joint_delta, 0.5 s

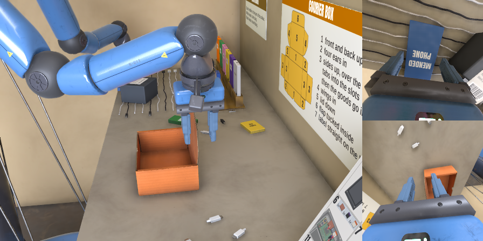R joints 5 32 78 11 -113 -105, 606 -226 192, -3 18 -98, -97 -23 -1, 44. L joints 76 16 76 11 -86 118, 235 670 42, 20 5 -98, 24 -97 0, 94. Torso joints 719. Base. Camera 683 -981 557, -14 91 -40, 99 12 -6

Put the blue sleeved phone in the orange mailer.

L500505451501543492484 B500500500
